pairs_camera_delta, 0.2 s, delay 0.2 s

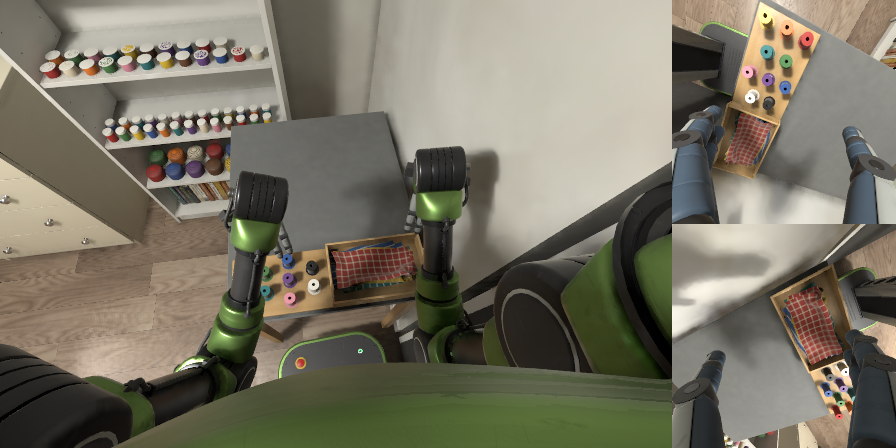R 196 -57 727, 4 43 90, -23 88 -41, 126, tips 0 -75 145, 12 74 147, -12 74 147. L -148 1 694, 0 44 90, -44 -80 40, 126, tips 0 75 145, 12 -74 146, -12 -74 146. Base. Camera 924, 0 -44 -90

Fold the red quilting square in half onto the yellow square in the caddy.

R: position x=+0 y=-18 z=-38 thumb thumb_x=+0 thumb_y=+0 thumb_z=+0 index index_x=+0 index_y=+0 index_z=+0 middle middle_x=+0 middle_y=+0 middle_z=+0 | L: position x=+0 y=-18 z=-39 thumb thumb_x=+0 thumb_y=+0 thumb_z=+0 index index_x=+0 index_y=+0 index_z=+0 middle middle_x=+0 middle_y=+0 middle_z=+0 | base forward=+0 left=+0 turn_left=+0.0
